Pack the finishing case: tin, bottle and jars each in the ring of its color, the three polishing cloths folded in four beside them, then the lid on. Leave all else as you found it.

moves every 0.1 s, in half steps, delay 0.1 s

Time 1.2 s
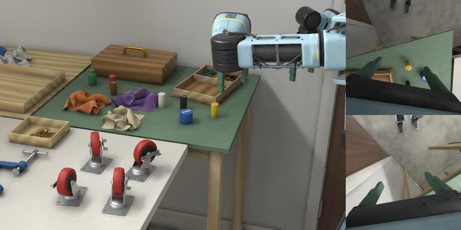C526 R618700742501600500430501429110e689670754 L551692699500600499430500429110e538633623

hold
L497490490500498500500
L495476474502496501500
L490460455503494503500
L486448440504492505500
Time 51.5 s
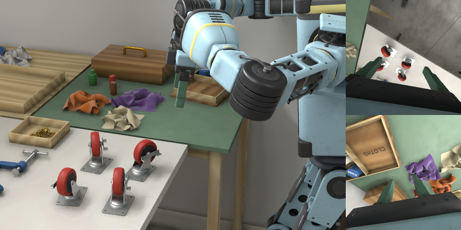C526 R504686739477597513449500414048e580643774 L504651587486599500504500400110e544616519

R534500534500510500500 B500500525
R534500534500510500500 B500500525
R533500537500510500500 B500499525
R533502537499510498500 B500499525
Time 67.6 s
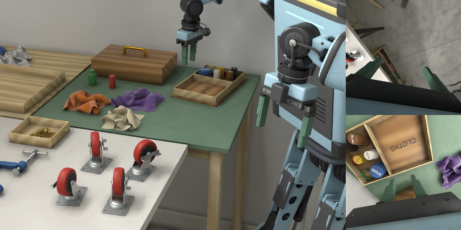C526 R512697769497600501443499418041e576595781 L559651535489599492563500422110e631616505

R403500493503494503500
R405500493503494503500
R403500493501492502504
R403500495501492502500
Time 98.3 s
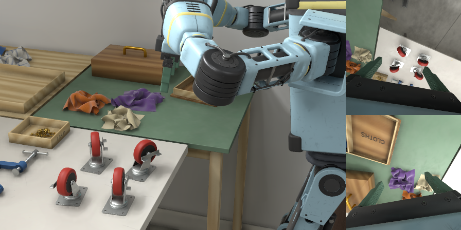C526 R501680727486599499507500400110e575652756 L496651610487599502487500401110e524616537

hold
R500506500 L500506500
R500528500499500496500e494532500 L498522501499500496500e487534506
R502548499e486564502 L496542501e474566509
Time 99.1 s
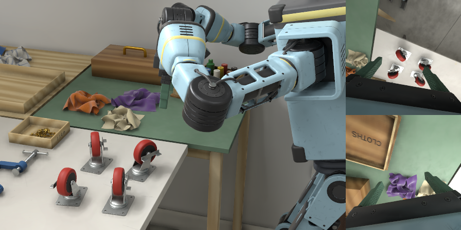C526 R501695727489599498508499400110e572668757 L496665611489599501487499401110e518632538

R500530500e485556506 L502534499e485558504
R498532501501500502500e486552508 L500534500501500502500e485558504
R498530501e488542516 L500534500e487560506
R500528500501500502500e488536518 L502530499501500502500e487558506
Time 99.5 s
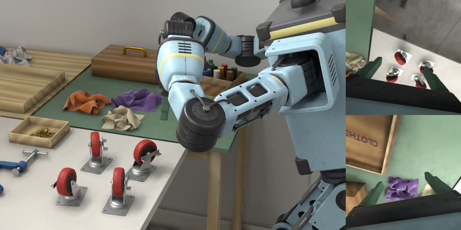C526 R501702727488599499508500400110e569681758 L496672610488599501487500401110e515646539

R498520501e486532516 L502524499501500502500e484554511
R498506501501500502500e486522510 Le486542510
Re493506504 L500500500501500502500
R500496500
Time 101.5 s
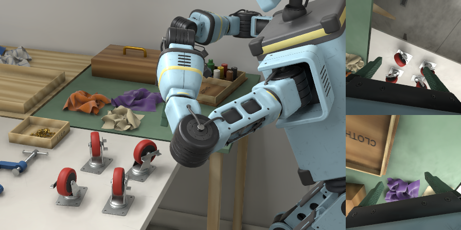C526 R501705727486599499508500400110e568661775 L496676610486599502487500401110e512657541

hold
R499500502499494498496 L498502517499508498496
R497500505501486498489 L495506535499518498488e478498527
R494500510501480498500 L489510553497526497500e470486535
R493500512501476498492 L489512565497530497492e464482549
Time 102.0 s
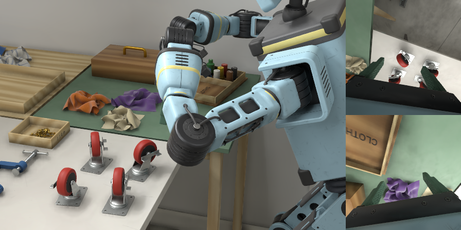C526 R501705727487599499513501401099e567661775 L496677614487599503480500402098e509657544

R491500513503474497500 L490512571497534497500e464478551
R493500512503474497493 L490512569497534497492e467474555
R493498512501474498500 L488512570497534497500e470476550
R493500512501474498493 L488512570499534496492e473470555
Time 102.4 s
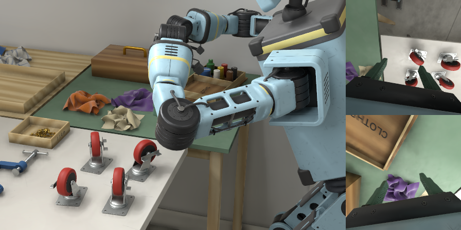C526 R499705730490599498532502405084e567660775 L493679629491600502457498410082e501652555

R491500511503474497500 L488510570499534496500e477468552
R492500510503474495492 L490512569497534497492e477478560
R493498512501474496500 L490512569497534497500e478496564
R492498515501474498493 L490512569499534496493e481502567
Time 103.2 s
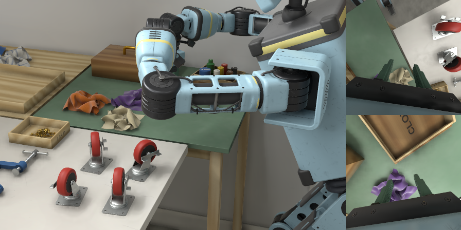C526 R495705736496600498567502426055e565658773 L488685659499600501417499444051e492647584

R491502513503474497500 L490528584499530498500
R491502513503474497493 L489536588500528500494
R492504510501474498500e495492495 L489542588501524502500
R492506510502474499495e497492497 L489542590501522502494
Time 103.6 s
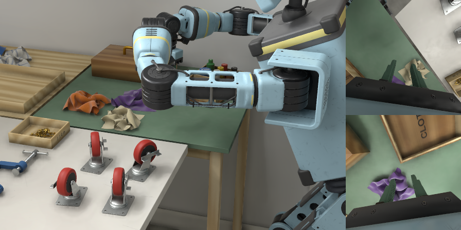C526 R494705738499600499580501441041e563658772 L485691678501600499406500465038e491649602

R491508511502474499500 L489542590501522502500
R490512509501474498495 L489544590502522499495
R489516507500474500500 L489544588502522499500
R489518507500476500500 L490542586501520502497
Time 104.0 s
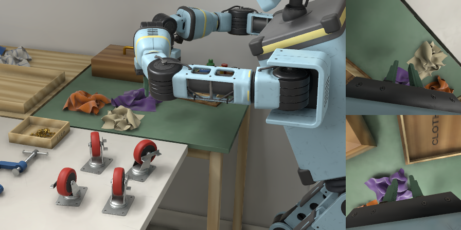C526 R492707740500600500591500458031e562657771 L483700697501600499402501482027e496652622

R491516506500480500500 L494534568501516502500
R495512504501486502500 L496524547501512502500
R496506501 L496512522
R498502501500498500503
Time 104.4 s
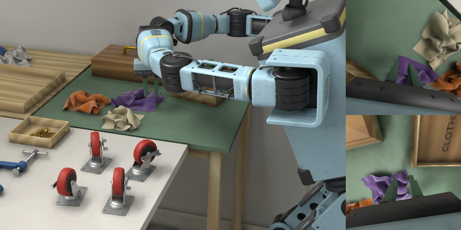C526 R490710742500600500596500473031e561658770 L481707712500600499400500495024e504654639

hold
R502500499500500500496
hold
R500500500
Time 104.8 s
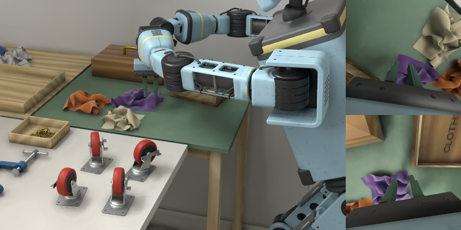C526 R490710742500600500596500474029e561658770 L481708713500600499400500496024e504654640

hold
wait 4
R498498501
hold
hold
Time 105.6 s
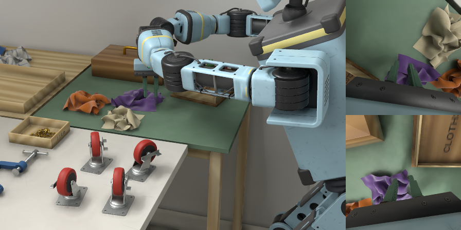C526 R490710742500600500596500474029e561658770 L481708713500600499400500496024e504654640

hold
R500508500 L501510502
R500518500 L499522504500502500500
R498530501 L499534504500504500500
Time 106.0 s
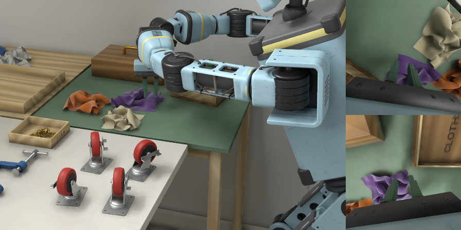C526 R490711742500600500596500474029e561659770 L481709713500600499400500496024e504655640

R498534501 L499540504500504500500
R498536501 L501546504500504500500
R498534501 L501542504e505514505
R500528500 L501534502
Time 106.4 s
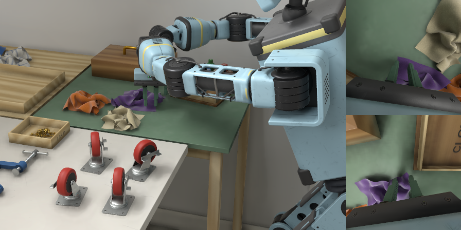C526 R489719742500600500596500474029e561662769 L481718714500600499400500499024e506659641

R500520500 L500522500
R501510502 L500512500
hold
R501506502
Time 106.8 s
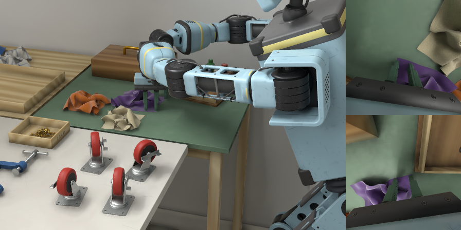C526 R489722742499600500596501474029e561664769 L481721714500600499400500499024e507661642

hold
R501506502500502500492 L499508498500500500494
hold
L498506501
R499504502502500499497 L498504501499500498496
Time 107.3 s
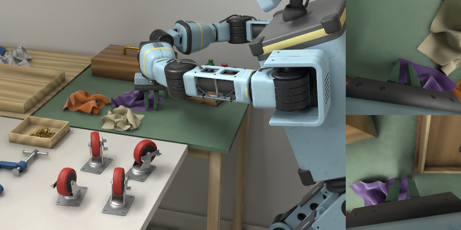C526 R489722742499600500596501473021e561664769 L481721714500600500400499499018e506661642

hold
hold
R501504502500500500494 L499506498500500500496
hold
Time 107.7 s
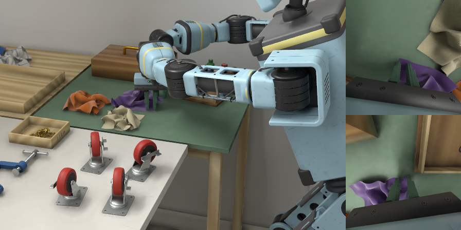C526 R489722742500600500596500473013e561664769 L481721714500600500400500499011e507661642

hold
R498504501500500500496 L500504500498500501497
L500504500498500501497
hold
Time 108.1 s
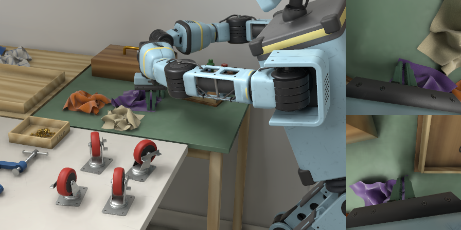C526 R489722742500600500596500473008e561664769 L481721714500600499400500499007e507661642

R501504502502500499497 L498506499500500500497
hold
R501504502500500500505
L499504498499500498507
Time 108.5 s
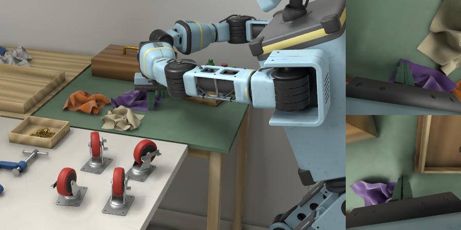C526 R489722742499600500596501473002e561664769 L481721714500600499400500499000e507661642

hold
hold
R500504500499500498495 L498506501500500500495
hold
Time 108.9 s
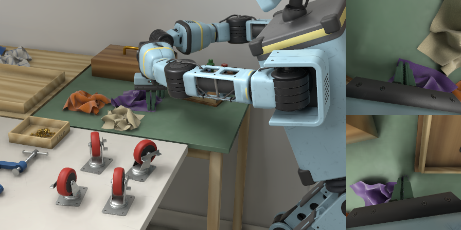C526 R489722742499600500596501473004e561664769 L481721714500600500400500499002e507661642

hold
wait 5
L499496498500500500514
L498490499500500500522
L492488500500498500500
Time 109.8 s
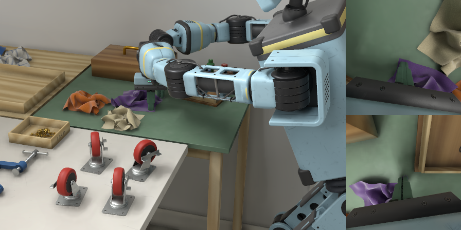C526 R489722742500600500596500473002e561664769 L481721714500600500400500499002e506661642

L490492501500498500521
L487496499500498500500
L485500500500498500508
L487500499
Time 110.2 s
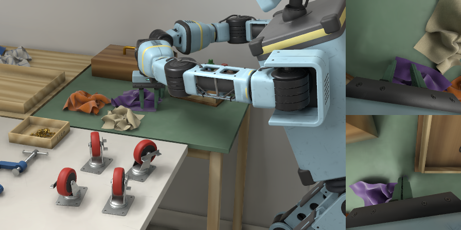C526 R489722742500600500596500473002e561664769 L479719714500600500400500498037e507660642

L492500500
hold
hold
hold
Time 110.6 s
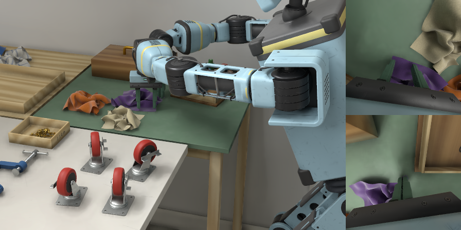C526 R489722742500600500596500473002e561664769 L477719714500600500400500498044e507659643

L500506500
L500514500
L500516500
L500514500
hold
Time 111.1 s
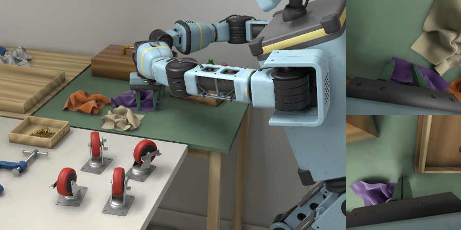C526 R489722742500600500596500473002e561664769 L477721714500600500400500498044e508660643

hold
L498508501500500500495
hold
hold
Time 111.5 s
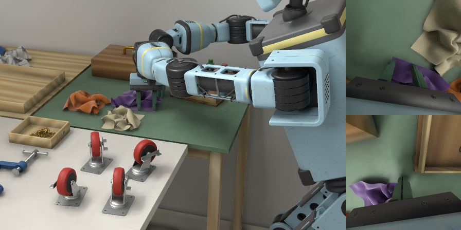C526 R489722742500600500596500473002e561664769 L477721714500600500400500498039e508660643

hold
L500508500500498500496
hold
hold
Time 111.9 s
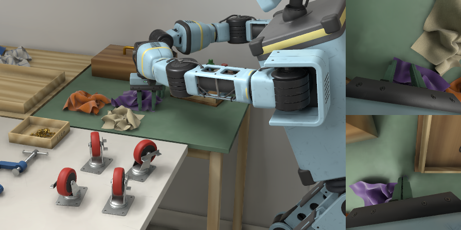C526 R489722742500600500596500473002e561664769 L477721714500600500400500497035e508661643

hold
L500508500500500500497
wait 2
L498508499
L498508499499500498496
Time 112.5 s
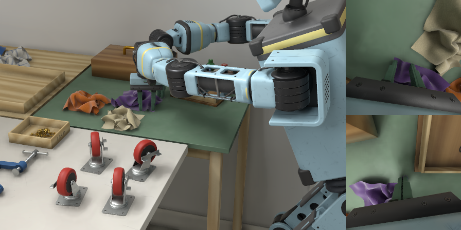C526 R489722742500600500596500473002e561664769 L478721714500600500400500497033e507661643

hold
L500508500498500501500
hold
hold
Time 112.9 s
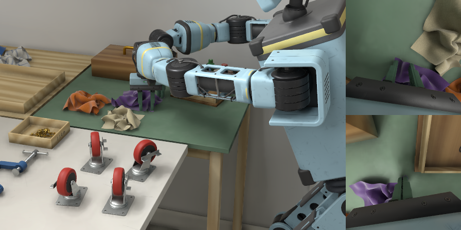C526 R489722742500600500596500473002e561664769 L477721714500600499400500497029e508660644

hold
L500508500500500500495
hold
hold
hold
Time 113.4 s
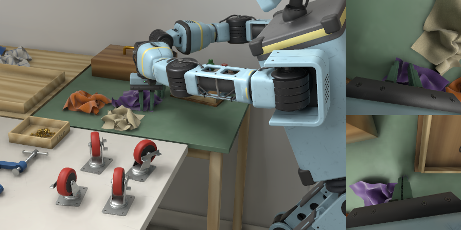C526 R489722742500600500596500473002e561664769 L477721714500600499400500497024e508660644

L498508499500500500496
hold
hold
hold
L499508498500500500495
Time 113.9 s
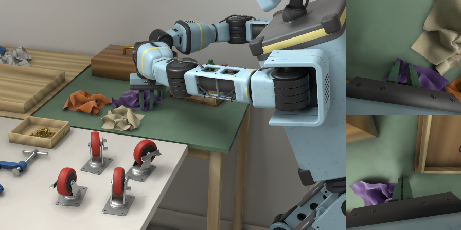C526 R489722742500600500596500473002e561664769 L477721714500600500400500498020e508661644

hold
hold
hold
L498508501499500498496
hold
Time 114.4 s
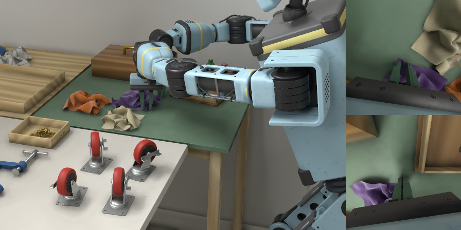C526 R489722742500600500596500473002e561664769 L477721714500600500400500498016e507661643

L500508500
hold
L500508500500500500496
hold
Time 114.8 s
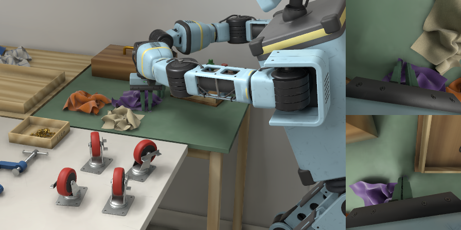C526 R489722742500600500596500473002e561664769 L477721714500600500400500498012e508661644

hold
hold
L498508499500500500497
hold
L498508499500498500505
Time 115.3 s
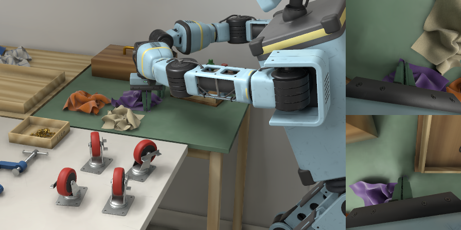C526 R489722742500600500596500473002e561664769 L478721714500600500400500498002e508661643

hold
L500508500498500501495
hold
hold
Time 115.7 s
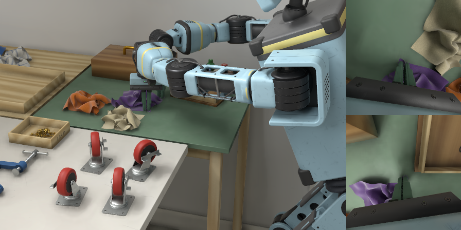C526 R489722742500600500596500473002e561664769 L477721714500600500400500497002e508661644

hold
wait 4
R500490500e499488502 L498494494499502498500
R502474499 L499478490499506498500
R501456498 L501454487500510500500
